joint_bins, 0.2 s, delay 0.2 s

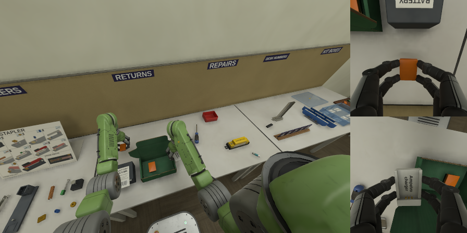R joints -11 -26 70 66 123 143 33, 447 -131 124, 1 -1 -100, -20 98 -1, 50, tips 19 -33 146, 18 33 146, -18 33 146, -18 -33 146. L joints 0 27 18 64 127 139 36, 603 200 113, 0 0 -100, 0 100 0, 31, tips 18 23 145, 18 -24 145, -18 -25 146, -18 23 145. Torso joints 761. Base. Camera 112 -23 810, 68 -20 -71, -28 -96 0

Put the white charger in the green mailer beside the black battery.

113 142 113 128 130 125 158 71 128 128 128 128 128 128 128 128 128 128 128 128 128 128 128 128 128 128 128 32 128 128 128 128 128 128 128 128 128 128 128 128 128 128 128 128
